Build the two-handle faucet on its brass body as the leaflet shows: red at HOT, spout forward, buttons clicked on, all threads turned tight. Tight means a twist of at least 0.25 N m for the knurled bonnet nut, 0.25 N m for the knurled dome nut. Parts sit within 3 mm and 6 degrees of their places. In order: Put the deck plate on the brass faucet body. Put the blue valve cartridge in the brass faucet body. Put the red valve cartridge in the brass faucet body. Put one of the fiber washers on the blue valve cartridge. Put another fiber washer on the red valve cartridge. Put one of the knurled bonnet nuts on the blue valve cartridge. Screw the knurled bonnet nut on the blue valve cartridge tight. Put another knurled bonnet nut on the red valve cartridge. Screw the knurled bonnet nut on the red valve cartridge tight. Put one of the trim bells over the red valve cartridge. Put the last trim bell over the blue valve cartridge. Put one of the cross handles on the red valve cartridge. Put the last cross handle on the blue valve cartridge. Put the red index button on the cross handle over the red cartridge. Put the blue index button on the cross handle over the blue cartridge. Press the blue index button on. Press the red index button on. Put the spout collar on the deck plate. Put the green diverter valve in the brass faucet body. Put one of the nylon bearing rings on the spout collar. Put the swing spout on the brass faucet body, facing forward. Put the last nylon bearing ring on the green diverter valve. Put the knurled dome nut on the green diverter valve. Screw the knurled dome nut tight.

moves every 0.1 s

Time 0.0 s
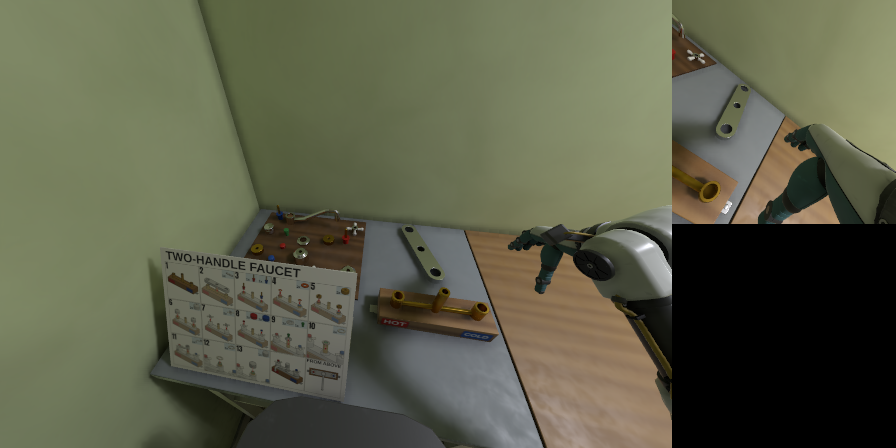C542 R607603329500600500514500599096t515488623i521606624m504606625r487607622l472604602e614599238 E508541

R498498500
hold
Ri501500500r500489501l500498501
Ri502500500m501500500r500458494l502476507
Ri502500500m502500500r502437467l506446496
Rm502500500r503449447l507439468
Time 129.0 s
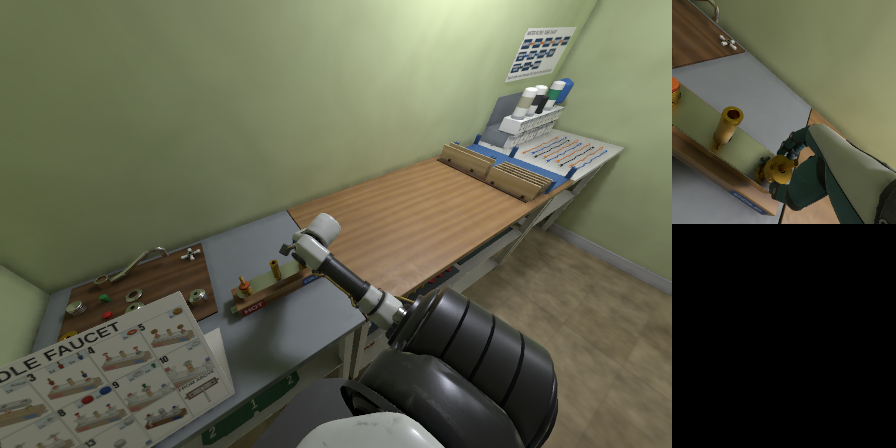C542 R473648372499600500451500587034t515522625i524571626m506570625r490541557l478542552e539630299 E452542

R499498500500551500500t503510498i499495499
R499498500500553499500t503509498m500498499r499501499
R498498500500552498500i500496499r499501499
R498497500500549499500t502510498
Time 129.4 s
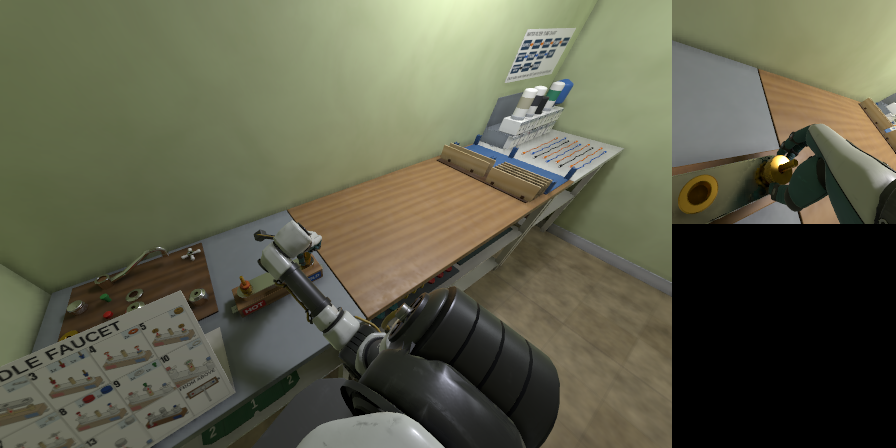C542 R474648373499600500526500597034t515521625i524571625m506570625r490542556l478542551e513633292 E452542

R498497499500545499500t503512498i500496499m500498499
R499497500500536499500t502505500i499498500m500499500
R499497500500525499500t501499500i499500500m500501500
R499497500500509499500t501497500i500503500m500502500
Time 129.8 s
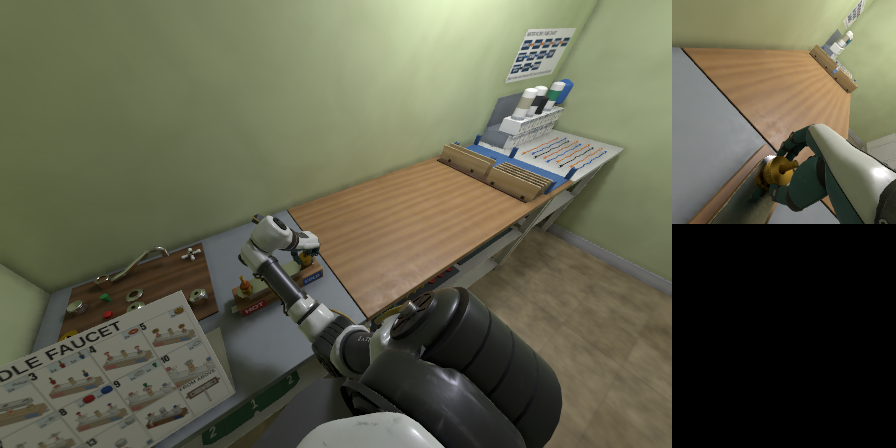C542 R474648373500600501571500570036t513520625i523571625m506570625r490542556l478542551e501629295 E452542

R499498499500493499500t501496500i500505500m500505500
R499499498500478500500t502495500i500507500m500506500r500499502l500499501
R500499498500466500500t501497500r500498506l501498505
R501498498500457500500t501499500i500502500l500499503
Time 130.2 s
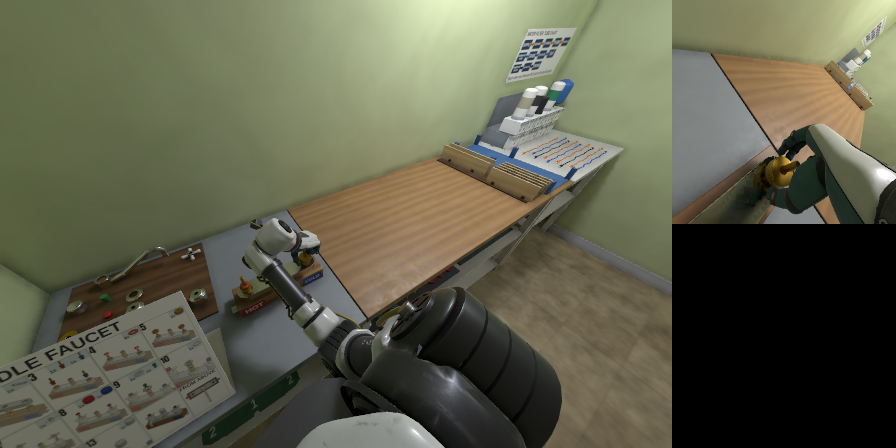C542 R474648373500600500548500587047t515515625i523577625m506576625r490541558l478541553e507631292 E452542

R501498498500452500500m500501500l501498505
R500498499500450500500t500501500r500500502l500499504
R500498499500450500500r500500502
R499498499500449500500r500500502
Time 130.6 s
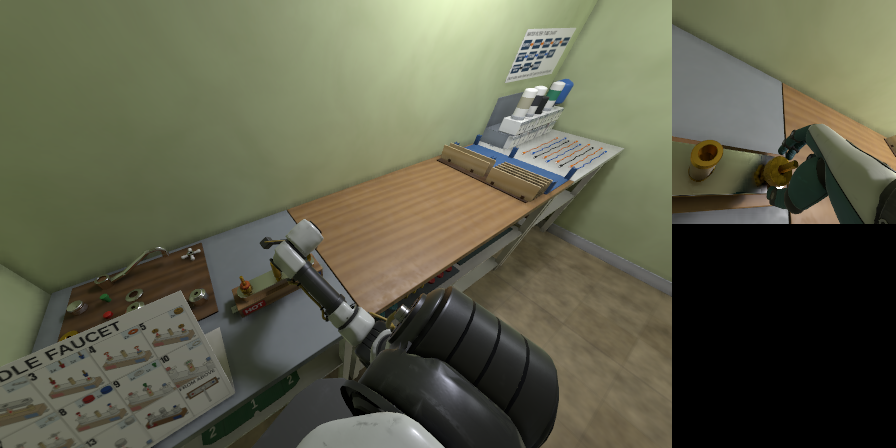C542 R474648373500600500476500597047t515516625i523578625m506577625r490540563l478539558e528633295 E452542

R499499499500449500500r500500502l501500501
R499499498500450500500r500500502l501500501
R499498498500451500500r500500502
R499498499499452500500
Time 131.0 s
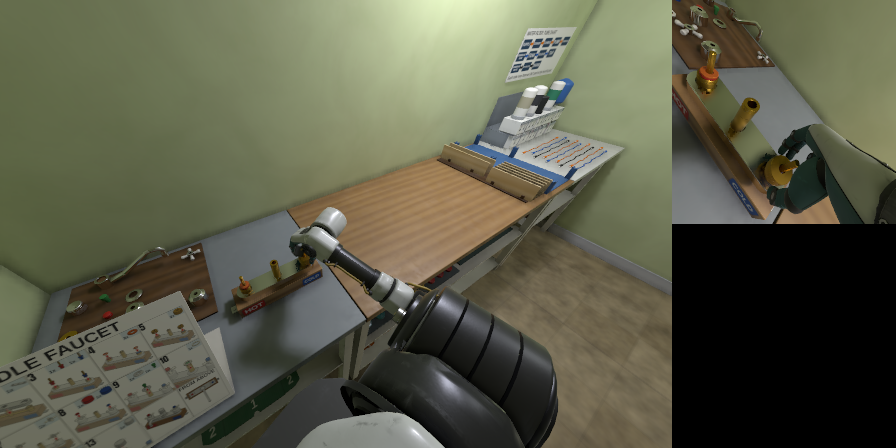C542 R473648372501600501415500553047t515516625i523578625m506577625r490540565l479539559e551621309 E452542

R500499500499452500500
R500498501499453501500
R500498500499456501500
R499498500499464500500t500512500i500488500m500489501
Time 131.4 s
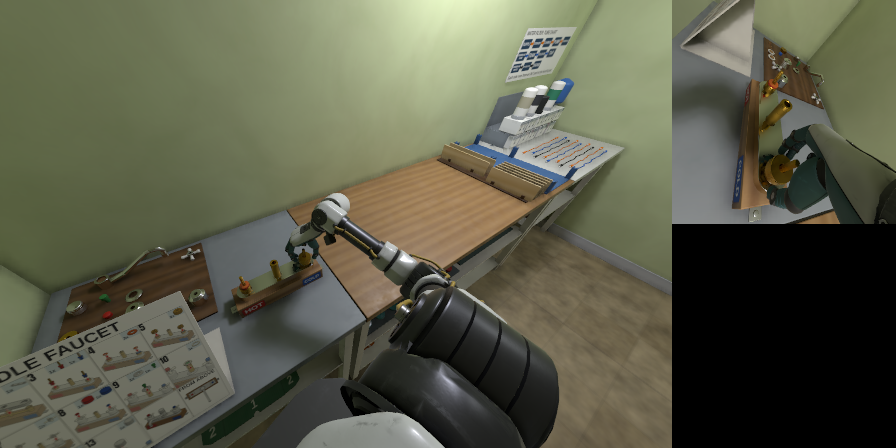C542 R473648372500600501401500486047t515516625i523578625m506577625r490540566l479539559e550613320 E452542

R499498499500474500500
R499498499500484500500t500511500i500489500m500489500
R500498499t500510497i499497498m500499498r500500499l500500499
Rt502525492i499490496m500493495r500500497l500500497
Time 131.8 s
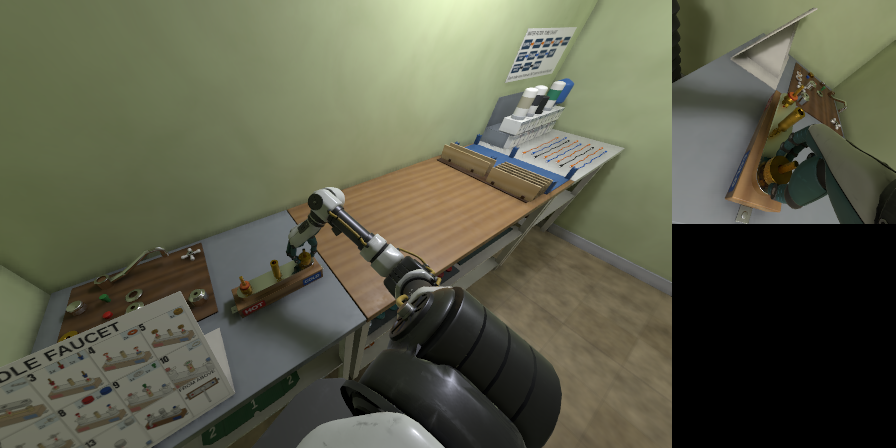C542 R473648372500600500408500461034t515521625i524571626m506569626r490540566l479539559e543612323 E452542

Rt503536486i498485494m500488493
R500497499500500500500t503535487i498482495m499486494r500500497
R499497498500504500500t502528491i498483496m499487496r500500497l501501498
R499497498500510500500t502525492i498484496m500488496l501501498
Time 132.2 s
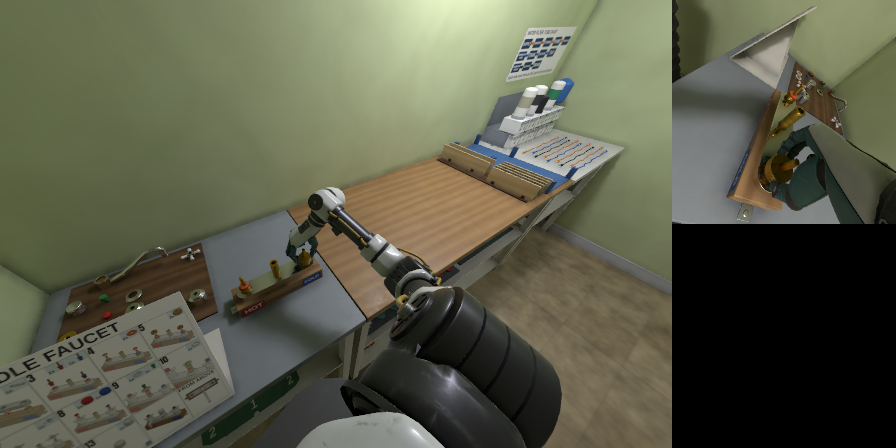C542 R473649372500600500407500463032t515524624i524572625m506570625r490540562l479540556e543613322 E452542

R499497498501518500500t503528491i498483496m500487496r500500497l501501498
R500497499501527500500t503527491i498485496m500488496r500501497l500500498
R500497499500532501500l500500498
R499498499500533501500r500501497l500500498
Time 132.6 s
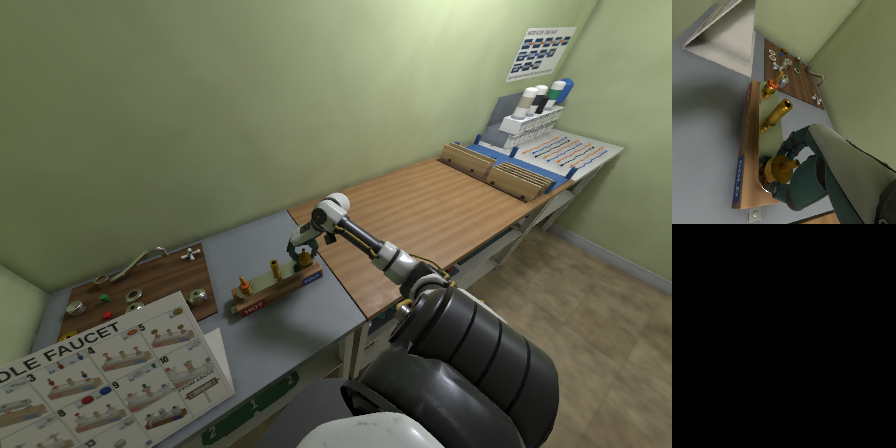C542 R473649372500600500400500500032t514523624i523571625m506570625r490541559l479540553e552613318 E452542

R499497499500533500500t504527492l500501498
R499497499500533500500t504529491i499484496m500487496r500501498
R499497499500533500500t504527491i499485496m500488496l500501499
R499497499500533500500t505529491i498484496m500487496r500501499l500501499
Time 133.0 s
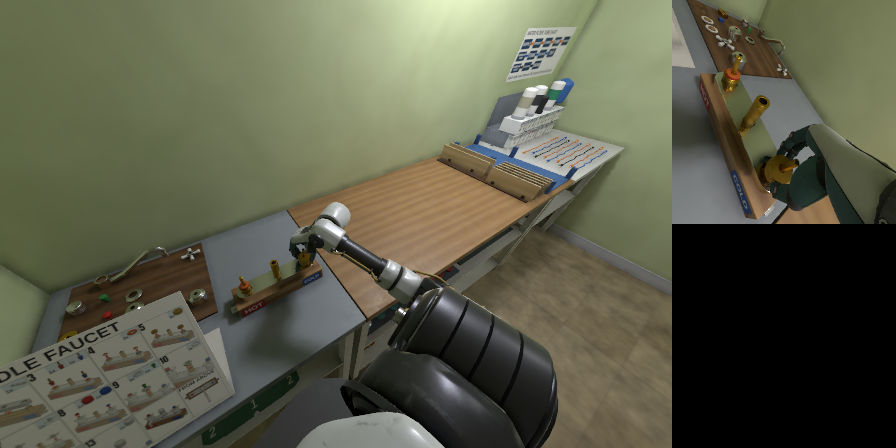C542 R473648372500600500412500547032t514523624i525571625m507570625r490542556l478541551e553619310 E452542

R499497499501533500500t505532488i497483495m499485494r500502499
R499497499501533500500t506536487i497481495m499484494
R499497500500533500500t507537485i497480494m499483493
R499497500500533499500
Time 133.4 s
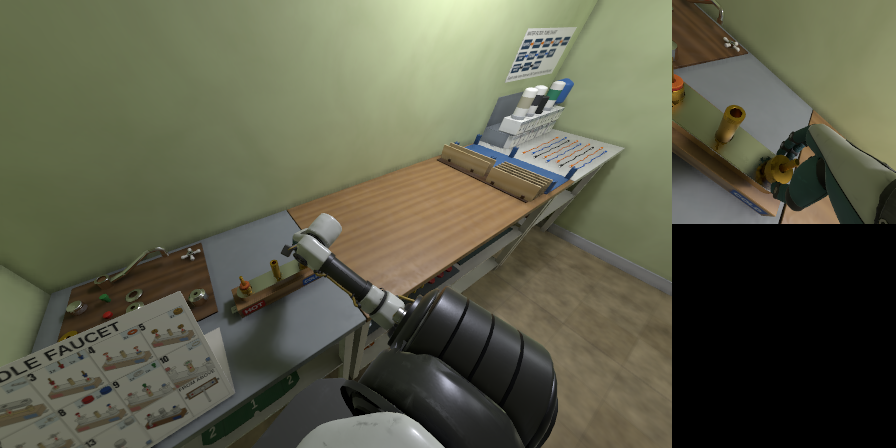C542 R474649372499600500445499584032t513523624i524570625m507570625r490543556l478542551e541629300 E452542

R499497500500529499500
R499497500500523500500
R499497500500519500500
R500497500500517499500t511536487i497483495m499484494
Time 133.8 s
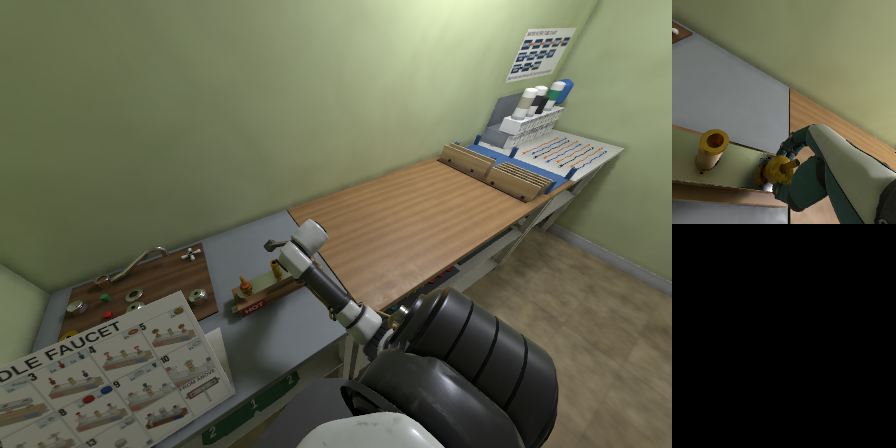C542 R474649372499600500479500598031t510523624i524569625m507570625r490543556l478542551e528633294 E452542

R500497500500517499500t513534487
R500497500500518499500t514533488i498485495m498485494
R500497500500517499500t514532489i498485496m498486495
R500497500500516499500i498486496
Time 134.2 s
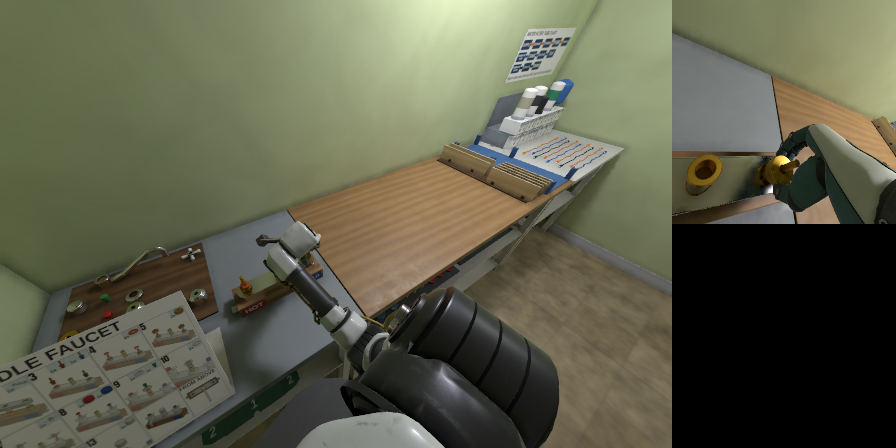C542 R474649372500600500503500600031t509523624i525569625m506570625r490543556l478542551e520634291 E452542

R500497500500512500500t515531489m499487495
R499497500500507500500t516531490
Rt517530490i496486496m500489496
Rm500490496
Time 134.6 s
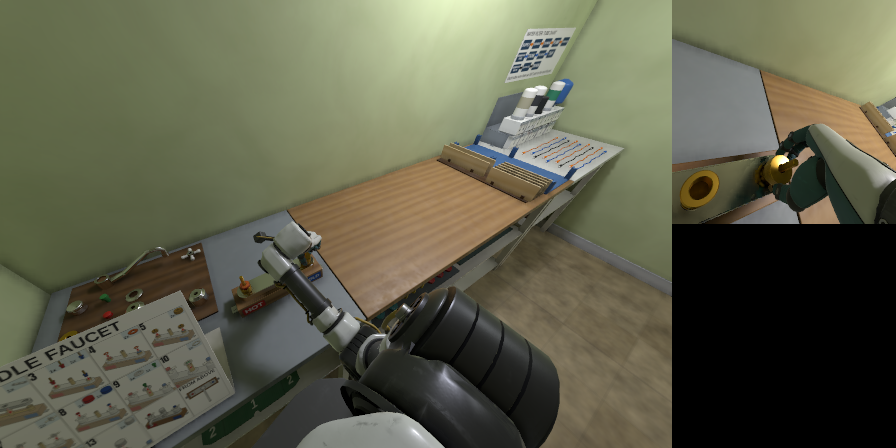C542 R474649372500600501514499599031t509523624i525569625m505569625r490543556l478542551e516634291 E452542

Rt518530490
R498497500500504500500
R498497500500510500500
R498497500499514500500
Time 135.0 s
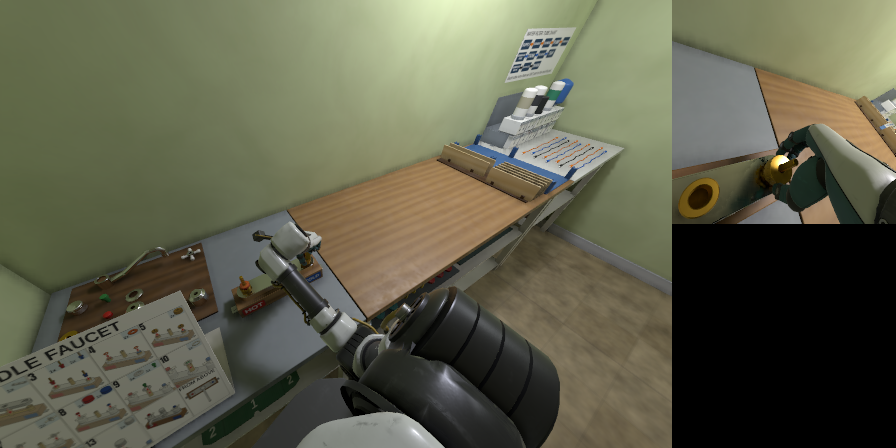C542 R474649372500600501522499598031t510523624i525569625m505568624r490543556l478542551e515633291 E452542

R498497500499515500500t519530490m501490497
R498497500500512500500
hold
hold
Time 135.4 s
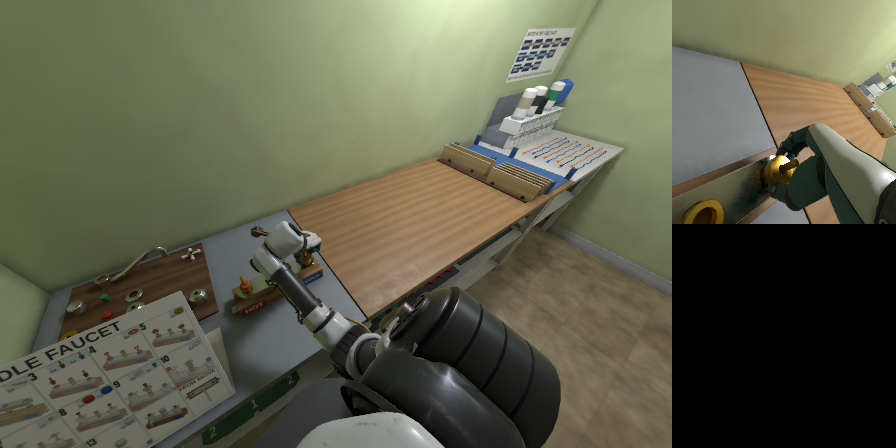C542 R474648372500600501533499594032t517522625i525569625m506570625r490543556l478542551e511633291 E452542

R500498500499507500500t512535487i496483495m500487495
R500498500500513500500t512535486m500486494
R500498500500515499500t512536486
R500498500500515499500
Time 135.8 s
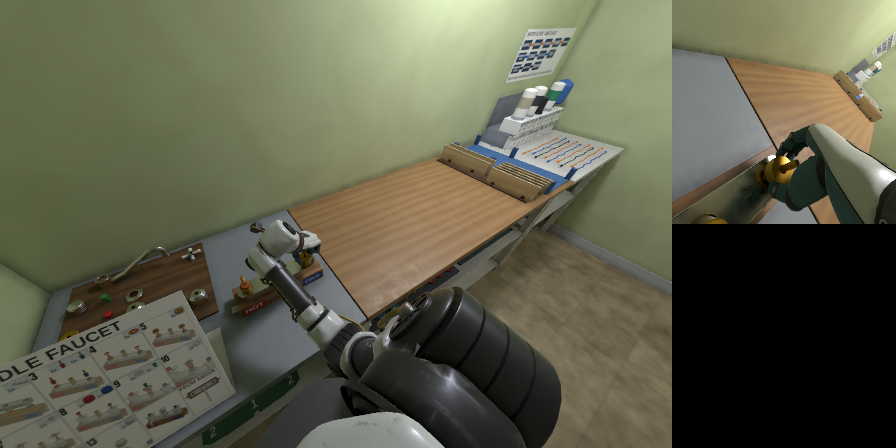C542 R474648372500600501546499589032t516522624i525569625m506570625r490543556l478542551e508632291 E452542

R500498500500510500500
hold
Rt507533487m499484494
Rt502532488
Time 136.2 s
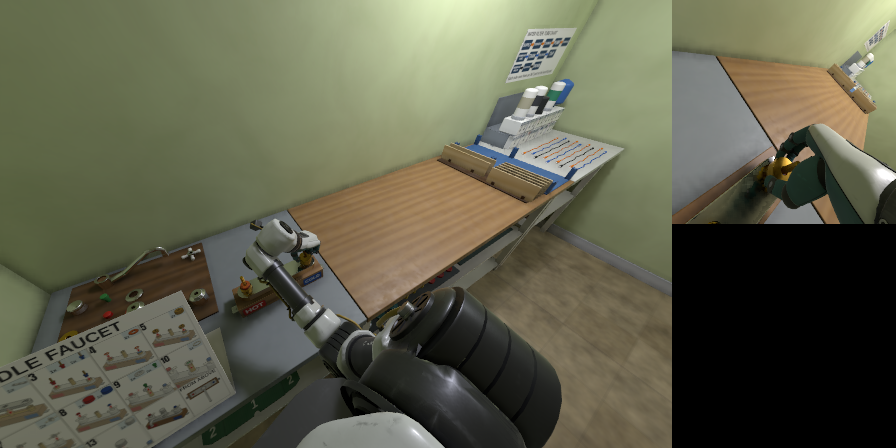C542 R473648373499600502552499585023t529530623i524567625m505570625r490543556l478542551e506631292 E452542

Rt500524492i498489496m500488496
R503497496499501499500t494502500i500497499m501497499
Rt494493501i501503500m501502500
Rt494491501i500504500m501504500
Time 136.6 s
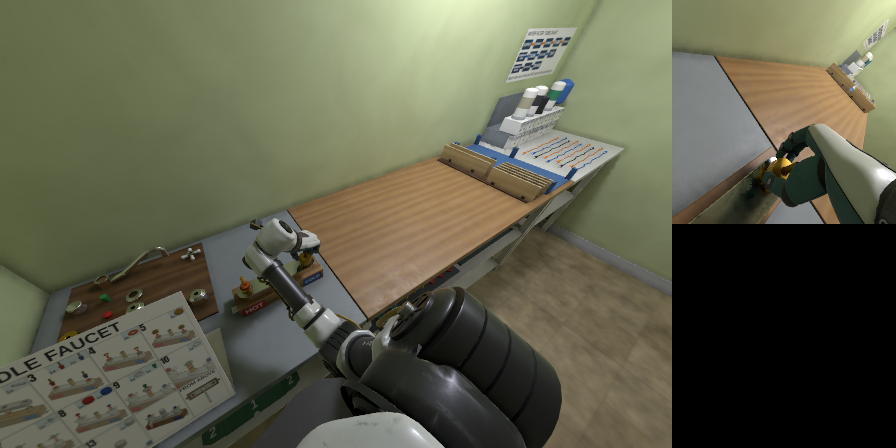C542 R474648372499600501553499585028t529526623i524568625m505571625r490543556l478542551e506631291 E452542

Rt495491501i500506500m500505500
Rt491488501i499510500m501509500r500498504l500498503
Rt489490500m501504500l500499503
Rt492496500i500504500r500498507l501498506
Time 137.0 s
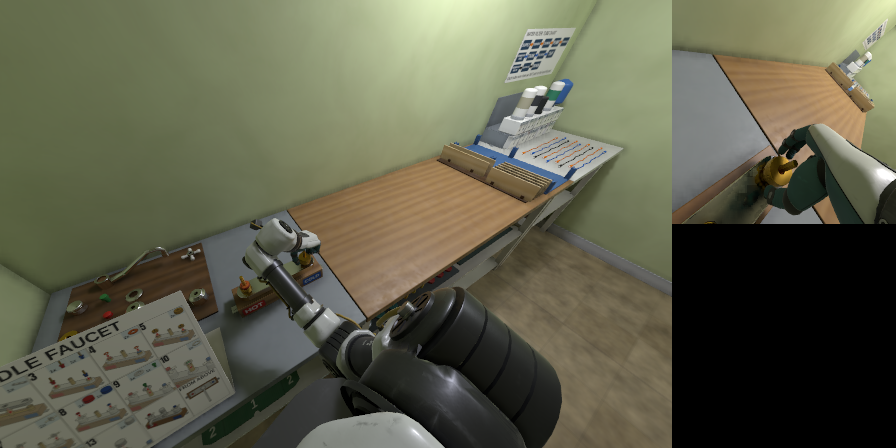C542 R474648373500600501553499585050t518513624i523578625m506578625r490541559l478541553e505631292 E452542

R500498499t496501500r500500504l501499503
R500489499r500500502
R500479499t499500500i500502500m500502500r500500502l500500502
R502469501500499500500
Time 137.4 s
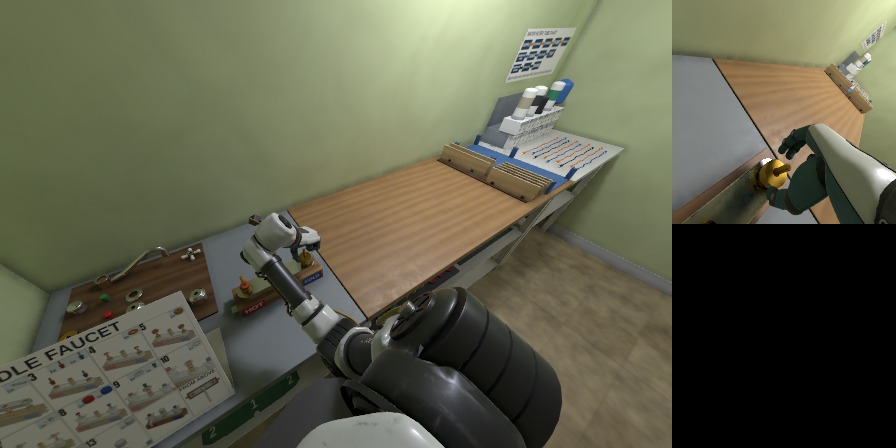C542 R474642373500600501553500585049t515515624i524579625m506579625r490541563l478540557e505630293 E452542

R507463504500495500500
R518466515500488500500r500500502l500500502
R529473524500481500500
R534482527500478499500
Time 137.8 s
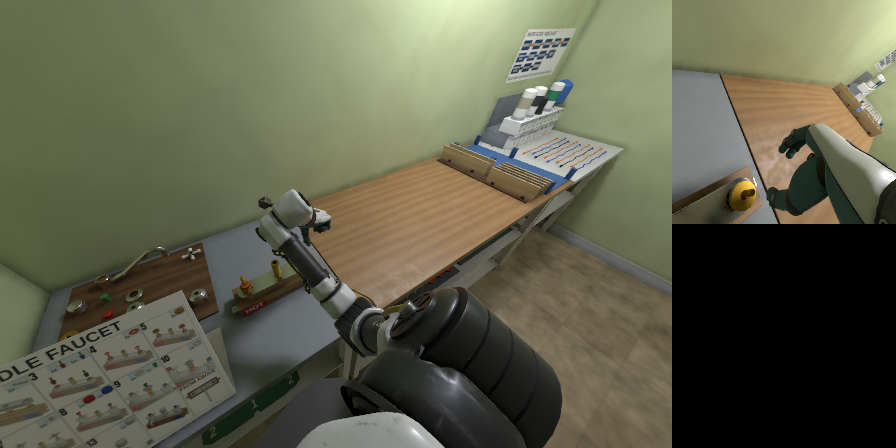C542 R483630381500600501534500594050t515514624i524580625m506580625r490541565l478540559e514627305 E452542

R534488527500478500500r500499501
R531493525500479500500
R528497523500480500500
R525501521500481500500
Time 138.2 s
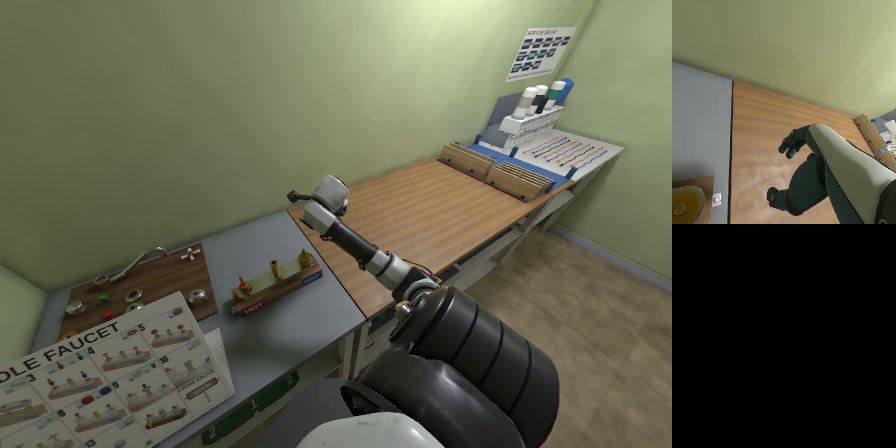C542 R496628392501600500503500600051t515514624i524580625m506580625r490540566l478540559e547616318 E452542

R520504517500485501500
R514507512500490501500
R507507506500495501500
hold
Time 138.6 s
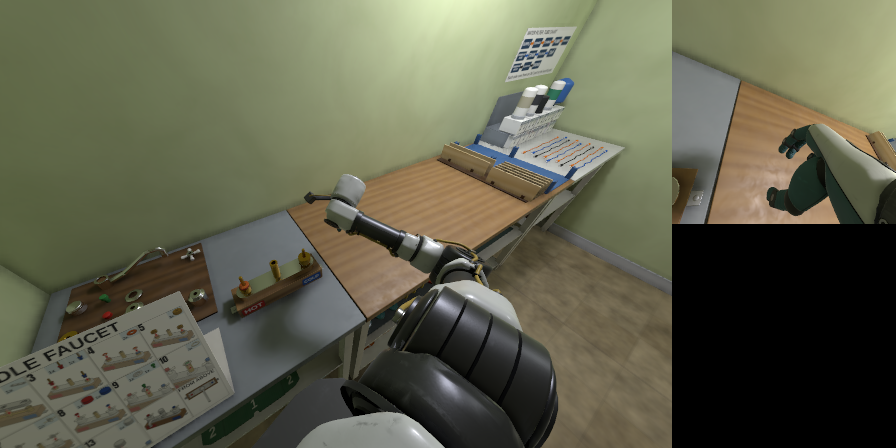C542 R502631397500600500490500599051t515514624i524580625m506580625r490540566l478540559e565601322 E452542

R499499500
hold
hold
hold
R499499500
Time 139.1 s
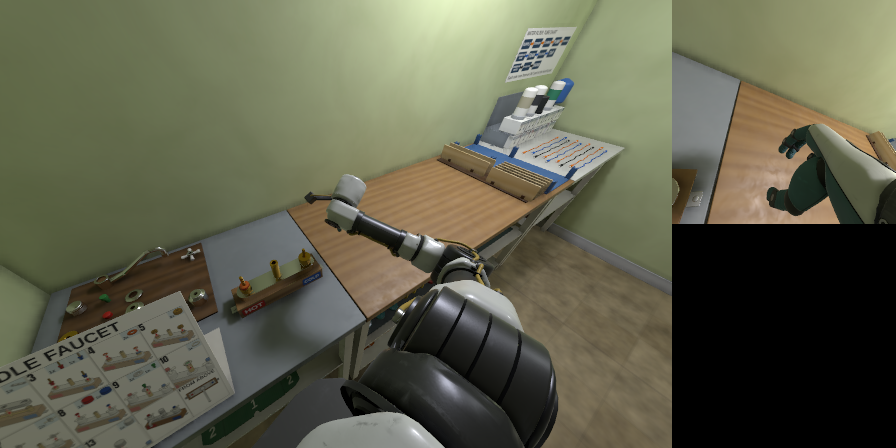C542 R502631397500600500490500600051t515514624i524580625m506580625r490540566l478540559e566601322 E452542

hold
R499499500
R499499500
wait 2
B500500501
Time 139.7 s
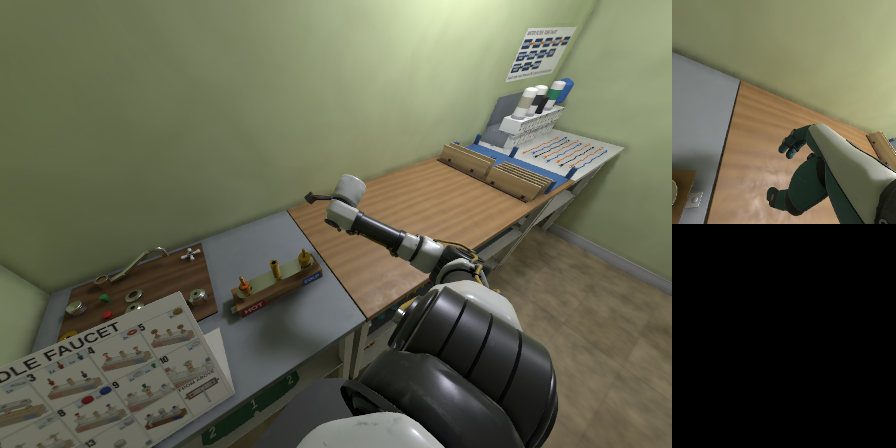C542 R502631397500600500490500600051t515514624i524580625m506580625r490540566l478540559e565601322 E452542

B500500506
B501499514
B502499524
B503499533
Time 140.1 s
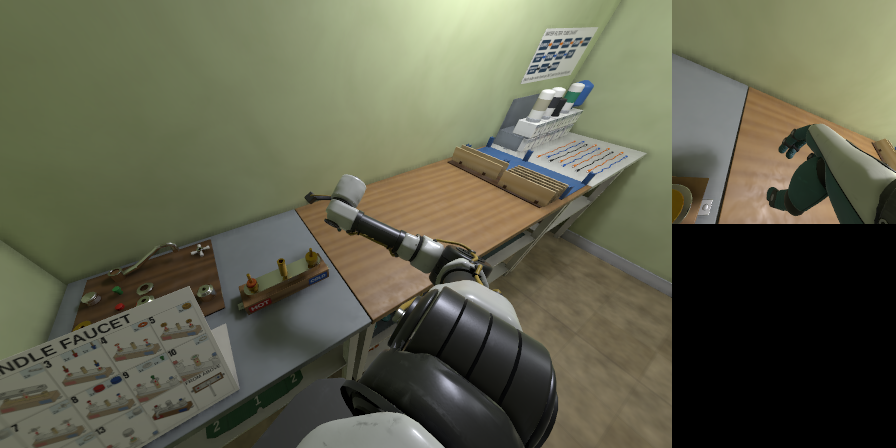C542 R502631397500600500490500600051t515514624i524580625m506580625r490540566l478540559e565601322 E452542

B503498542
B503498550
R498499499500499500500 B504498557
B505498563
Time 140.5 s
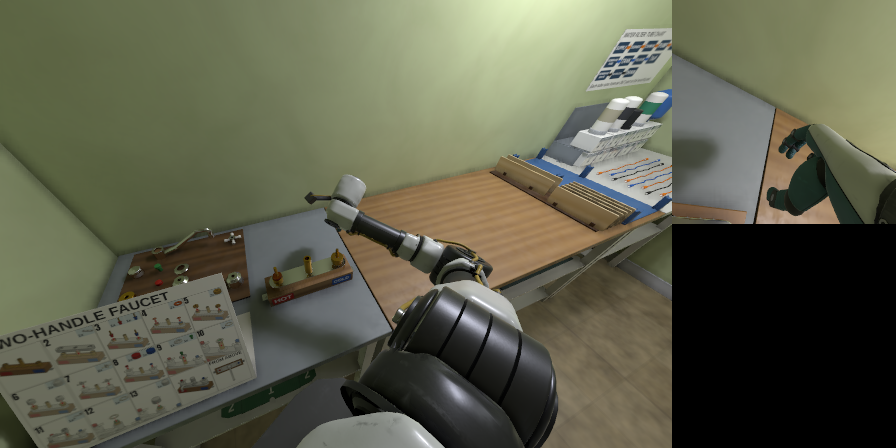C542 R502631397500600500490500599051t515514624i524580625m506580625r490540566l478540559e565601322 E452542

B505497569
B505497573
R499499500 B506497576
B506497578
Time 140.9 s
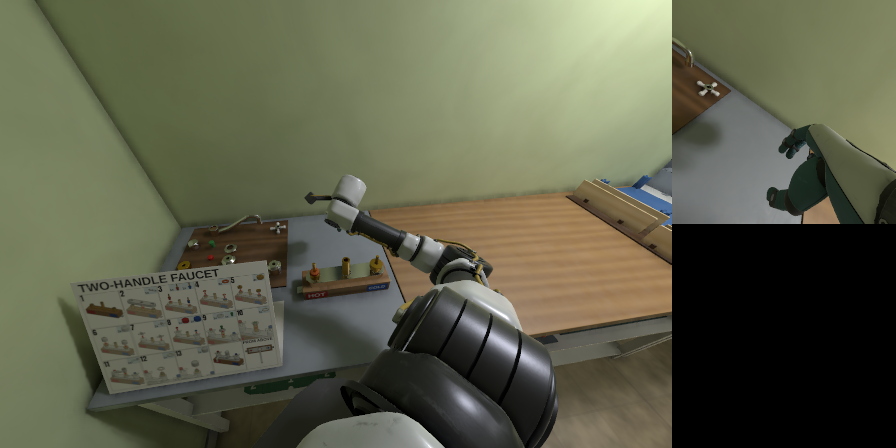C542 R502631397500600500489500599051t515514624i524580625m506580625r490540566l478540559e568601319 E452542

B506497579
B506497580
B505497577
B505497576
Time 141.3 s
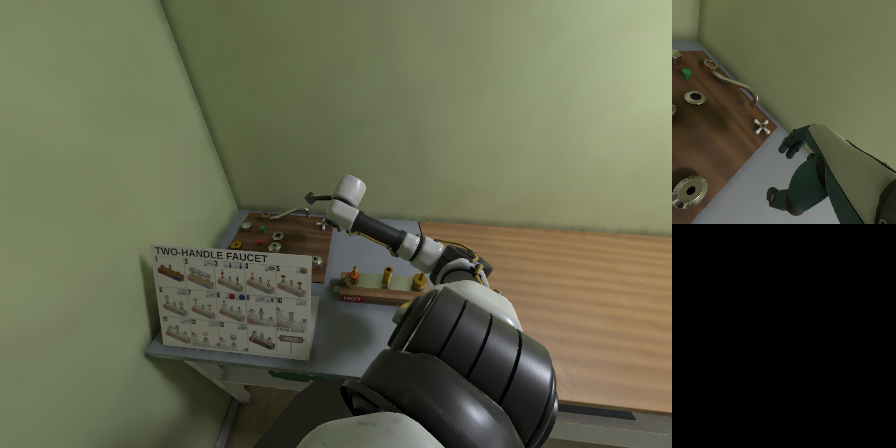C542 R502632397500600500489500599051t515514624i524580625m506580625r490540566l478540559e568601319 E452542

B505497571
B505498565
B505498560
B504498553
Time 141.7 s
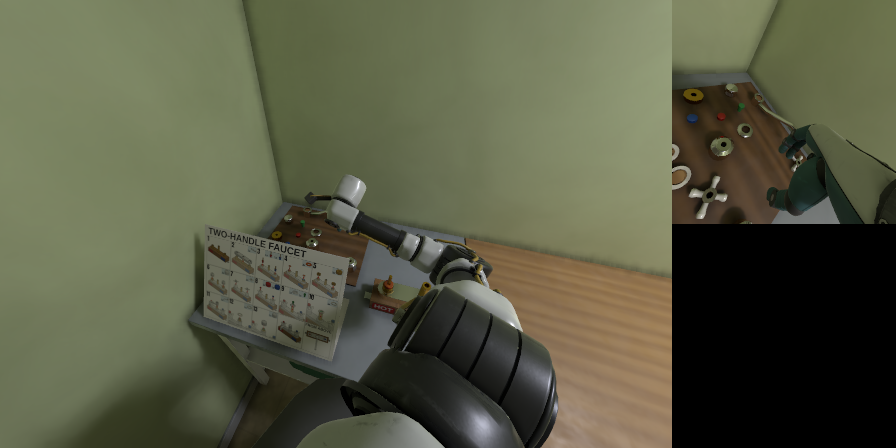C542 R502631397500600500489500599051t515514624i524580625m506580625r490540566l478540559e568601320 E452542

B503498547
B502499537
B502499528
B502499519
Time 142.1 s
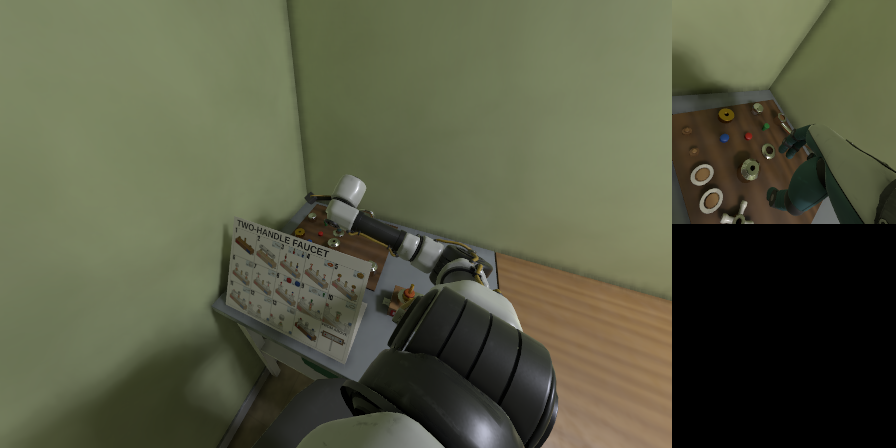C542 R502631397500600500489500599051t515514624i524580625m506580625r490540566l478540559e566601321 E452542

B501499509
B502498508
B506492520
B511485537
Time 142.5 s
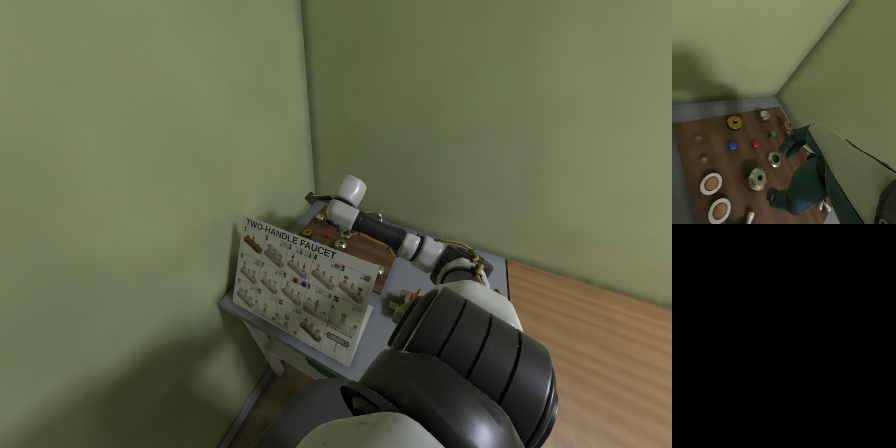C542 R502631398499600501489499599051t515514624i524580625m506580625r490540566l478540559e567601322 E452542

B516480551
B519478558
B518479555
B515483546
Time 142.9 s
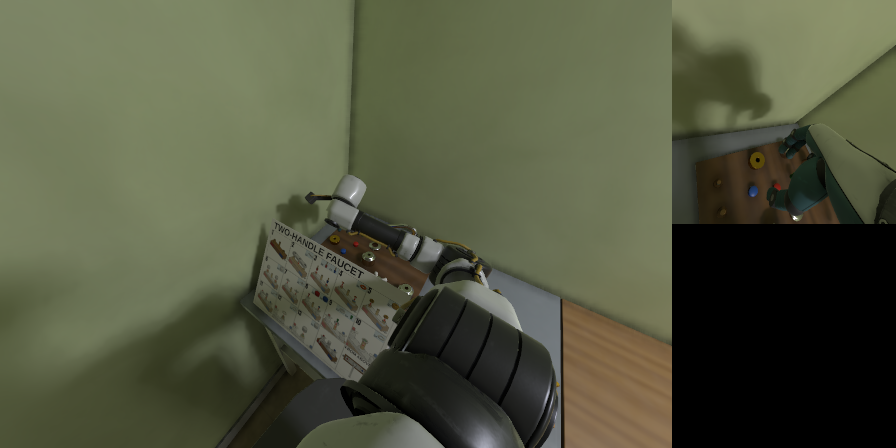C543 R502632397499600499489501599051t515514624i524580625m506580625r490540566l478540559e567601317 E452542

B510489531
B504495514
R500495494501500500500
hold
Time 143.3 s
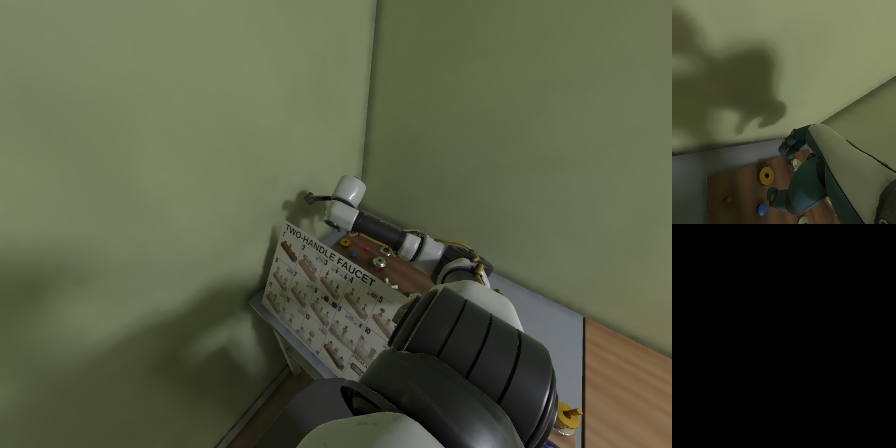C542 R502631396500600500489500599051t515514624i524580625m506580625r490540566l478540559e566601321 E452542

hold
hold
hold
hold
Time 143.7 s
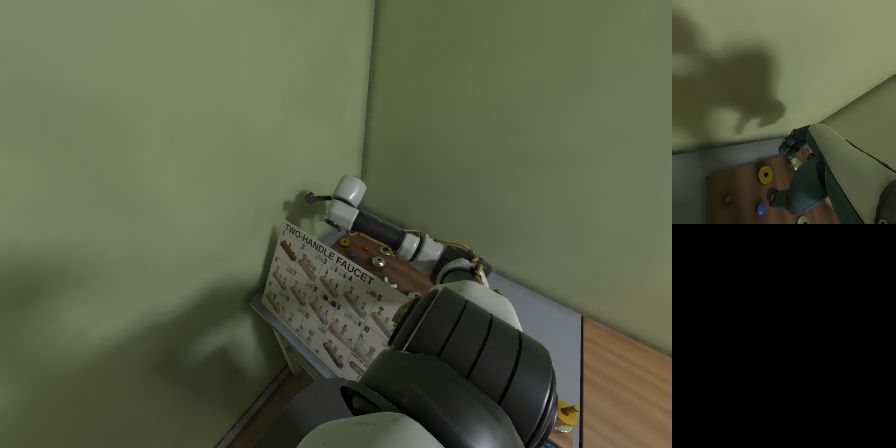C542 R502632397500600500489500599051t515514624i524580625m506580625r490540566l478540559e566601321 E452542

hold
hold
R501499507500495500500
R504502516500488500500
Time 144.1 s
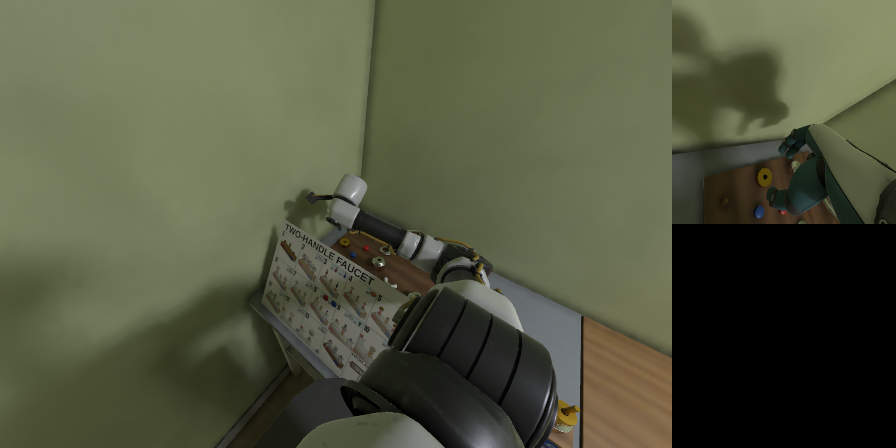C542 R502632400500600500484500599051t515514624i524580625m506580625r490540566l478540559e566600322 E452542

R507510524500480500500
R509518526500474500500
R509524520500470500500
R508528510501469500500
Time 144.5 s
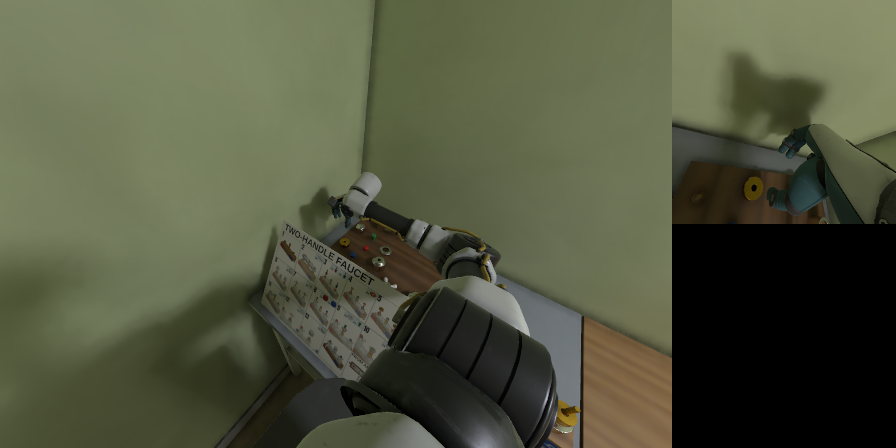C542 R506641409500600499446501584051t515514624i524580625m506580625r490540566l478540559e568595324 E452542

R508531498501470500500
R507533491501473500500l501499500
R505529490501481500500
R502522492500490500500
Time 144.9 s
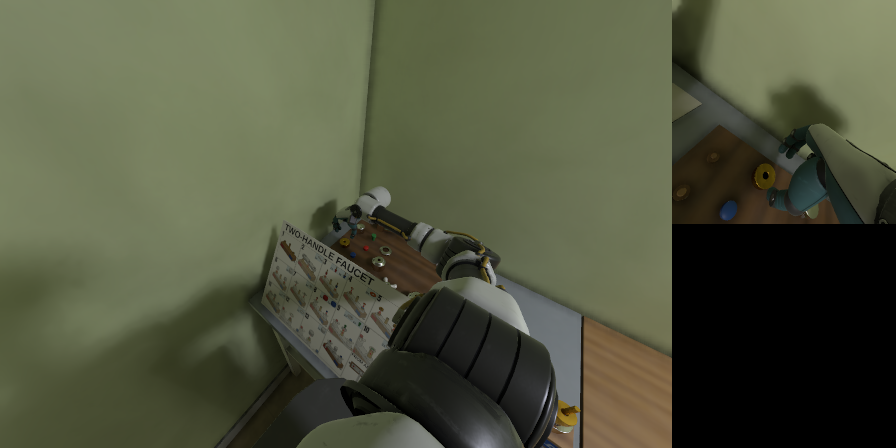C542 R509655406500600500421500561051t515514624i524580625m506580625r490540566l479539560e568596323 E452542

R500511496500496500500
hold
hold
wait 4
R499497499
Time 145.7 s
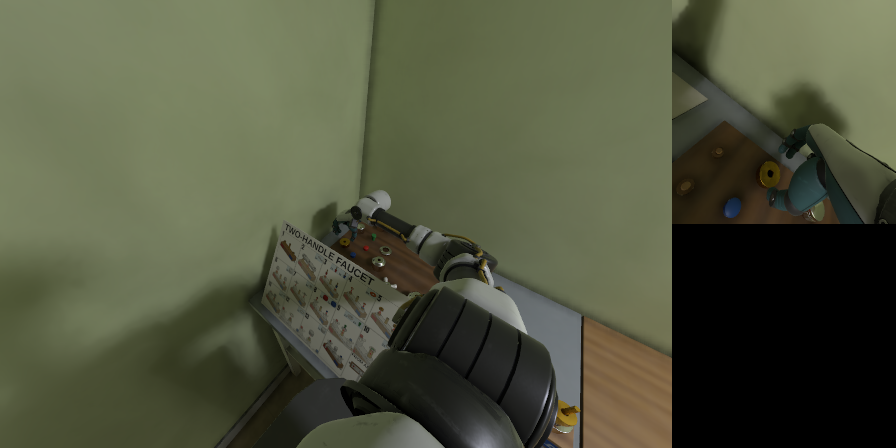C542 R509657406500600500420500560051t515514624i524580625m506580625r490540566l479539560e567598323 E452542

hold
hold
R500498498
hold
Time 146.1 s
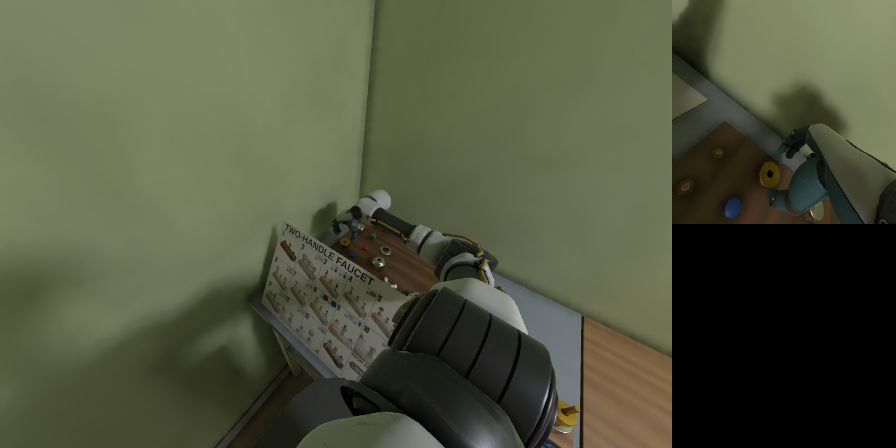C542 R509657406500600500420500560051t515514624i524580625m506580625r490540566l479539560e567598323 E452542

R500500499
R499506499
R499513499
R500517499
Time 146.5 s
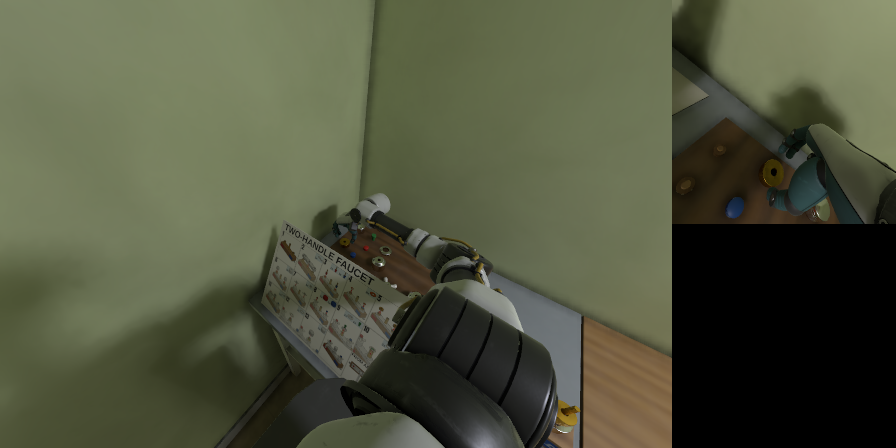C542 R509661406500600500420500560051t515514624i524580625m506580625r490540566l479539560e566600322 E452542

R500517499
R500513499
R500509499t500505500i500495500m500495500
R499504499
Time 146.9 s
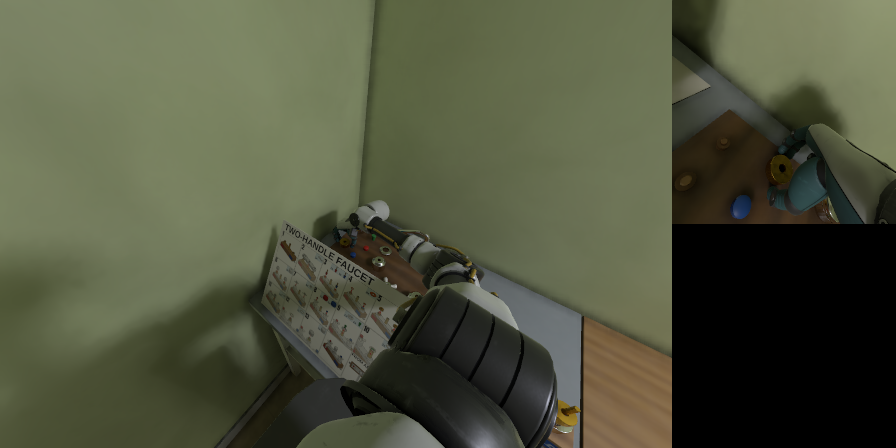C542 R509667406500600500420500560046t515516624i524578625m506577625r490540566l479539560e562604321 E452542

Rt500505500
Rt500504500i500496500m500495500
Rt500504500i500496500
hold
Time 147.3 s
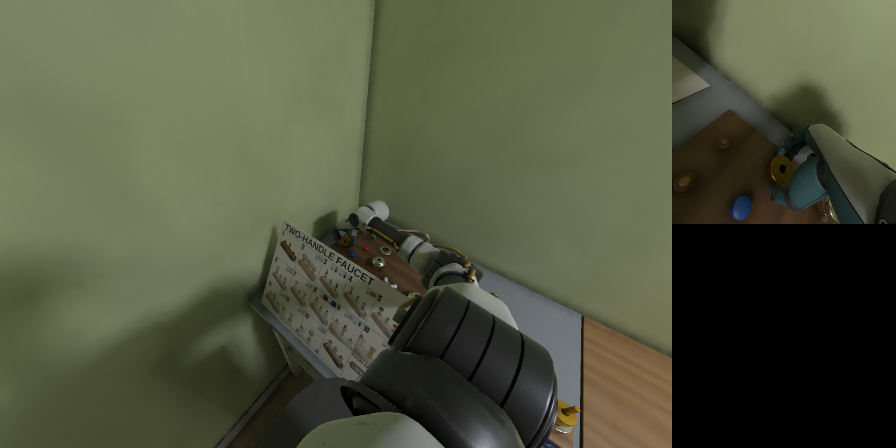C542 R509667406500600500420500560037t515521624i524573625m506572625r490540566l479539560e562605321 E452542

Rt500501500i500501500m500499500
Rt500506499i499499500m500498499r500501498l500501498
R500497498t501509499i499497500m500496499r500500497l500500497
R499489498
R498477497500497500500t500510498i500495499m500494498r500500497l501500497
